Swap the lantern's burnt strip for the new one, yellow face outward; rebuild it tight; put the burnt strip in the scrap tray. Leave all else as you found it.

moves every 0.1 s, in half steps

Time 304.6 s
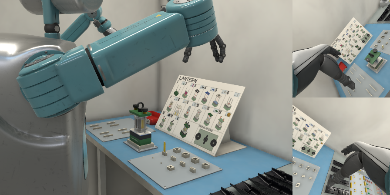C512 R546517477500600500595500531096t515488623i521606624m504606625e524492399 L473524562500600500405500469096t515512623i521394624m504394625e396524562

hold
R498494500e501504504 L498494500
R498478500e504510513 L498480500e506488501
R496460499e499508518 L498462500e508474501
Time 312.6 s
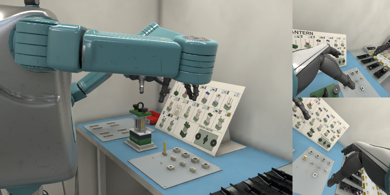C512 R524550485500600500590500543096t515488623i521606624m504606625e524512404 L506553535535558426410500457096t515512623i521394624m504394625e407565548

B484546547
B488536537
B493522522
hold
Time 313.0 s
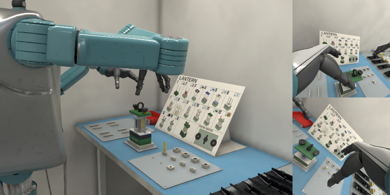C512 R506550510500600500585500553096t515488623i521606624m504606625e516512430 L482553558544557430415500447096t515512623i521394624m504394625e383565559

hold
hold
hold
hold
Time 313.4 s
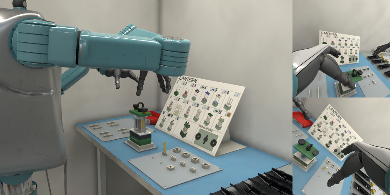C512 R507550509500600500585500553096t515488623i521606624m504606625e516512429 L483553557543558431415500447096t515512623i521394624m504394625e383565558

hold
hold
hold
hold
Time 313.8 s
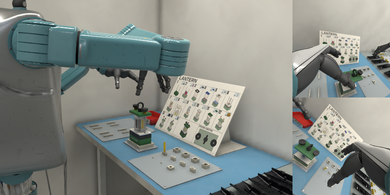C512 R507550509500600500585500553096t515488623i521606624m504606625e516512429 L483553557543558431415500447096t515512623i521394624m504394625e383565559

Li501500500m501500500
Li502500500m502500500
Li502500500
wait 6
Ri501500500m501500500
Ri502500500m502500500
Ri502500500
hold
hold
hold
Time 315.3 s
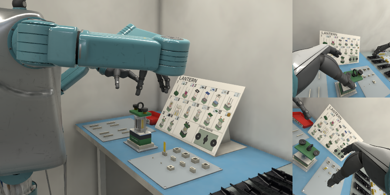C512 R507550509500600500585500553096t515488623i523606624m506606625e516512429 L483553557543558431415500447096t515512623i523394624m506394625e383565559

hold
Rt500503501i501493501m500496500 L503520494491500494500t500497501i501507501m500504500
Rt500509501i501488501m500491500 L506542491482500489500t500491501i501512501m500509500
Rt500511501i500486501m500488500 L510562486472500483500t500489501i500514501m500512500
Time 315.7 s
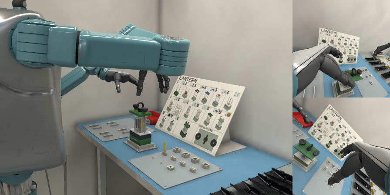C512 R507550509500600500585500553089t515494624i524596626m506600625e516512429 L484558556546549426415500447089t515506624i524404626m506400625e382568555

R497500504t500512500i500488500m500488500 L513572480469500481500t500488500i500511500m500512500
R490504525t500511500i500489500m500488500 L514576476467500478500t500490500i500504500m500510500
R480510547t500512500i500489500m500488500 L514574474469500479500t500495500i500503500m500505500
R471514566t500513500i500489500m501488500 L516574474469498481500t500495500i500502500
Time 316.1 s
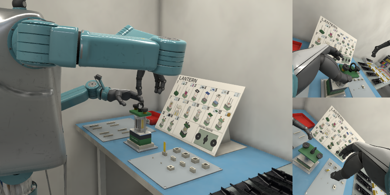C512 R504551516500600500585500553060t515508624i524581626m506585625e514512435 L487572550551523417415500447069t515495624i524412626m506411625e381575542

R467514576t500512500i500495500m501488500 L519572473468498483500t500485500i499508500m500506500
R465514577t500504500i500495500m500495500 L519566469472500483500t500496500i500501500m500502500e518510466
R465516577t500503500m500496500 L520554467478498484500t500502500e513504482
R467516578t500503500m500498500 L522540463487494492500e505504485
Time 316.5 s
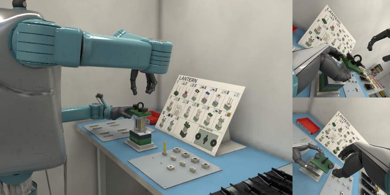C512 R498554530500600500585500553046t515516624i524576626m506577625e507514450 L491583545553503415415500447060t515489625i524414626m506414625e385577534

R468518574t500509499i500495499m500494499e455496566 L526526456494490497500e497506479
R474526563t500501500i500499500m500499500e461486554 L526514454500488500500t500502500i500499500e493506483
R479534551t500499500i500501500e465492541 L526508456500490500500e494502487
R488540535t500498500e473506528 L523504459500494500500e499500496
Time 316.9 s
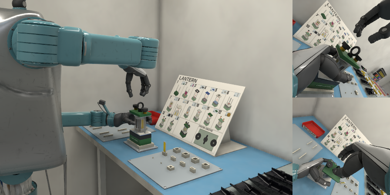C512 R492559543500600500585500553040t515519624i524574625m507574625e498512462 L497587536559500420420500441065t515493625i524413626m506413625e385578530

R492540521 L518502466e500500502
R496526510 L511500482e499500504
L503500492
hold
hold
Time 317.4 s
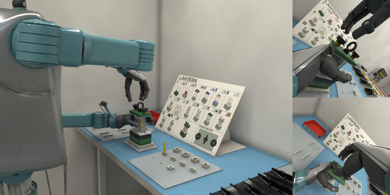C512 R491565546500600500585500553041t515519624i524575625m507575625e496514464 L499587531560500420420500440065t515493625i524413626m506413625e385578530

L500500500
hold
Lt500498500i500502500m500503500
R500506500 Lt500496500i500504500m500505500
R502510500 Lt500496500i500504500
R502514500 Lt500496500i500504500m500505500
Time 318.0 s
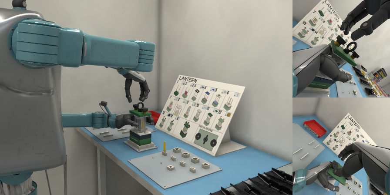C512 R491565546500600500585500553041t515519624i524575625m507575625e496515464 L499587531560500420420500440060t515491625i524415626m506416625e385578530

R500514500 Lt500496500i500504500m500505500
R500514500 Lt500496500i500505500m500505500
R500514500 Lt500496500i500505500m501505500
R500514500 Lt500496500i500505500m501505500
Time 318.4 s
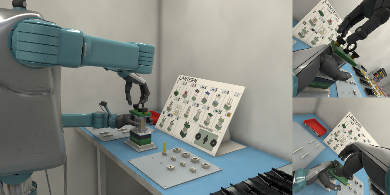C512 R491569546500600500585500553041t515519624i524575625m507575625e496517464 L499587531560500420420500440049t515486625i524421626m506423625e385578530

R500514500 Lt500496500i500505500m500505500
R500514500 Lt500496500i500501500m500505500
R500512500 Lt500496500i500499500m500505500
R500508500 Lt500496500m500505500
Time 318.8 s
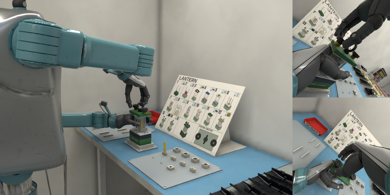C512 R491571546500600500585500553041t515519624i524575625m507575625e495518464 L499587531560500420420500440040t515482625i524424626m507429625e385578530

Lt500495500m500505500
Lt500495500m500505500
Lt500495500m500505500
Lt500495500m500505500
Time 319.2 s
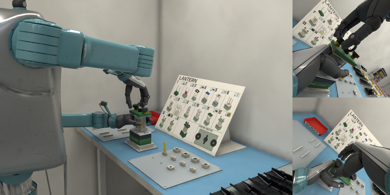C512 R491572546500600500585500553041t515519624i524575625m507575625e495519464 L499587531560500420420500440032t516476625i524423626m507435625e385578530

Lt500495500m500505500
Lt500495500m500505500
Lt499495500m500505500
Lt499495500m500500499
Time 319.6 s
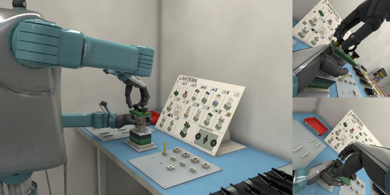C512 R491572546500600500585500553041t515519624i524575625m507575625e495519464 L499587531560500420420500440023t516470625i524423626m507441626e385578530

Lt500495500m500499500
Lt501490497i500506499m499506497
Lt502479492i499512498m499513495
L500504500t503471487i498517497m499518492
